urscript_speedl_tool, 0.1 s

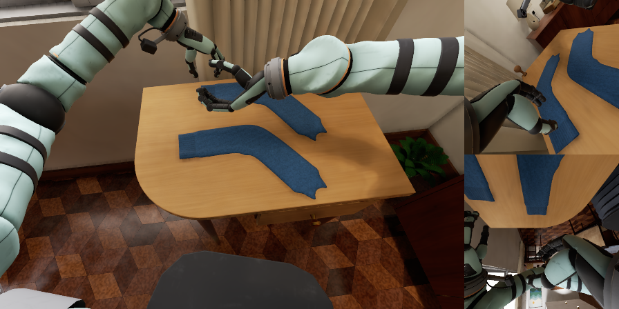R -50 281 323, -85 -14 50, -41 77 -48, 40, tips 13 13 105, 18 65 105, 3 66 105. L -78 379 456, 0 100 0, -100 0 -9, 40, tips 13 -13 105, 18 -65 105, 3 -66 105. Base. Camera 650, -2 87 49, 100 3 0

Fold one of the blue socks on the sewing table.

speedl(in_tool([0.145, -0.268, 0.050, 1.30, 1.45, 2.10]), a=5) # right
rq_move(129) # right
set_thumb([0.000, 0.000, 0.000]) # right
set_index([0.000, 0.000, 0.000]) # right
set_middle([0.000, 0.000, 0.000]) # right
speedl(in_tool([0.000, 0.000, 0.000, 0.00, 0.00, 0.00]), a=5) # left
rq_move(129) # left
set_thumb([0.000, 0.000, 0.000]) # left
set_index([0.000, 0.000, 0.000]) # left
set_middle([0.000, 0.000, 0.000]) # left
set_base([0.000, 0.000, 0.00])
